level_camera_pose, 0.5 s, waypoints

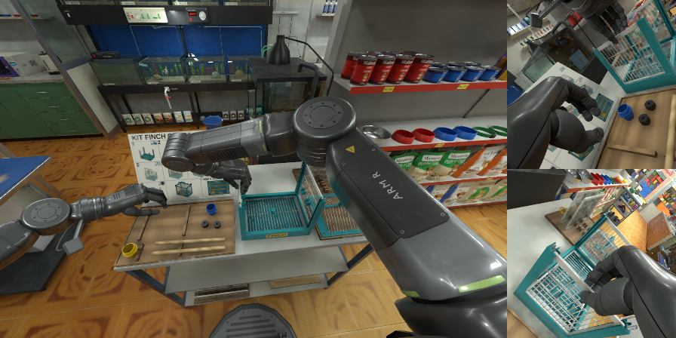R -46 416 367, 15 99 3, 92 -16 35, 0, tips 17 40 124, 21 57 126, 3 53 125, -12 49 122, -28 51 109. L -297 456 306, 36 88 30, -68 47 -57, 16, tips 15 -31 125, 24 -62 125, 6 -62 125, -10 -40 66, -21 -39 60. Base. Head -5 43. Camera 628, 0 68 73, 100 0 0
R488604342515599503592484535000t500500500i500500500m500500500r500500500l500500500 L426614327536588530432547443016t500500500i500500500m500500500r500500500l500500500 B500500500 E500500

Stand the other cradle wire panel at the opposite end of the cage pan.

R488604342515599503592484536015t499493500i500506500m500509500r500511500l500512500 Lr500500501 E500499
